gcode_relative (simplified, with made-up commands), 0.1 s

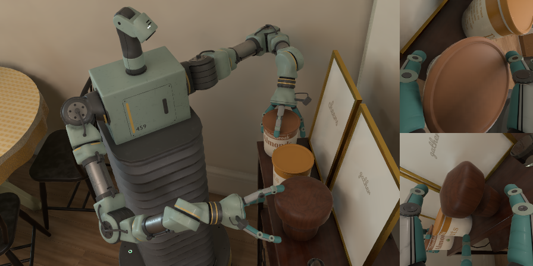R 566 167 1096, 24 94 -23, -5 -22 -97, 142, tips 0 -82 147, 71 41 147, -71 41 147. L 286 379 1062, 45 -42 -79, 57 -54 62, 140, tips 0 83 146, 73 -42 145, -58 -33 147. Camera 1167 -249 2049, -69 27 -67, 43 90 -8

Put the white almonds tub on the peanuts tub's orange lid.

T2 G91 G1 X0.0 Y0.0 Z0.0 A0.0 B0.0 C0.0 S118.8
T2 M100 (middle) 2.1 1.4 0.2
